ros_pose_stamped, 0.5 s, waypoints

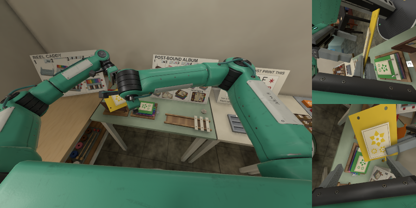R 464 150 1003, 43 23 -87, 77 41 49, 110. L 533 204 1003, -62 -58 -53, 38 36 -85, 5. Camera 132 6 1391, 64 4 -77, 6 -100 0
right_pose: {position: {x: 0.4645, y: 0.1502, z: 1.0032}, orientation: {x: 0.499, y: 0.829, z: 0.217, w: 0.128}}
right_gripper: {position: 0.1100}
left_pose: {position: {x: 0.5331, y: 0.2043, z: 1.0032}, orientation: {x: -0.344, y: -0.803, z: 0.447, w: 0.193}}
left_gripper: {position: 0.0049}

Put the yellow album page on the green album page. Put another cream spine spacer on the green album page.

right_pose: {position: {x: 0.4617, y: 0.1523, z: 1.0015}, orientation: {x: 0.485, y: 0.834, z: 0.226, w: 0.133}}
left_pose: {position: {x: 0.5288, y: 0.1327, z: 0.9829}, orientation: {x: -0.411, y: -0.761, z: 0.459, w: 0.203}}
left_gripper: {position: 0.0000}
